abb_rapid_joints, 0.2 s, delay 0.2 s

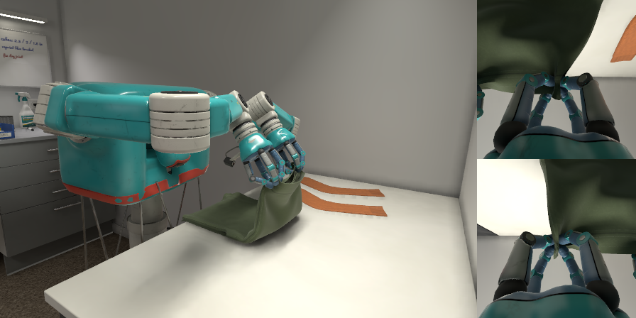R joints 89 26 -71 116 55 -106 64, 435 -29 972, 59 -8 -80, 65 63 42, 6, tips 0 -10 120, 12 0 119, 0 10 119, -9 0 118. L joints 67 41 -52 129 47 -103 33, 452 112 973, 60 -9 -80, -46 77 -44, 5, tips 0 10 119, 10 0 119, 0 -9 119, -7 0 118. Torso joints 403. Base. Camera 653 -685 1177, -42 88 -21, 90 44 2
T_ROB_R: MoveAbsJ [88.6,26.1,-70.9,115.8,55.2,-105.8,63.7], vmax, fine, tool0;
T_ROB_R: g_MoveTo 6.4;
T_ROB_R: Set_thumb [0.0,-10.1,119.5];
T_ROB_R: Set_index [11.5,0.0,119.3];
T_ROB_R: Set_middle [0.0,9.6,119.1];
T_ROB_R: Set_ring [-8.8,0.0,118.4];
T_ROB_L: MoveAbsJ [66.9,40.8,-51.8,128.7,46.7,-102.8,32.7], vmax, fine, tool0;
T_ROB_L: g_MoveTo 5.1;
T_ROB_L: Set_thumb [0.0,9.6,119.4];
T_ROB_L: Set_index [9.5,0.0,118.8];
T_ROB_L: Set_middle [0.0,-8.9,118.6];
T_ROB_L: Set_ring [-6.9,0.0,118.2];
Set_torso [402.7];
Set_base [0.0,0.0,0.0];

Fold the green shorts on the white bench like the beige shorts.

T_ROB_R: MoveAbsJ [98.3,24.8,-76.9,122.7,58.5,-107.5,76.2], vmax, fine, tool0;
T_ROB_R: g_MoveTo 0.0;
T_ROB_R: Set_thumb [0.0,7.2,106.8];
T_ROB_R: Set_index [-17.3,0.0,98.1];
T_ROB_R: Set_middle [0.0,-16.8,98.0];
T_ROB_R: Set_ring [16.7,0.0,98.4];
T_ROB_L: MoveAbsJ [73.7,45.3,-58.4,139.5,45.9,-103.6,44.6], vmax, fine, tool0;
T_ROB_L: g_MoveTo 0.0;
T_ROB_L: Set_thumb [0.0,-8.1,106.3];
T_ROB_L: Set_index [-18.1,0.0,97.8];
T_ROB_L: Set_middle [0.0,17.0,97.6];
T_ROB_L: Set_ring [17.0,0.0,99.0];
Set_base [0.2,0.0,0.0];
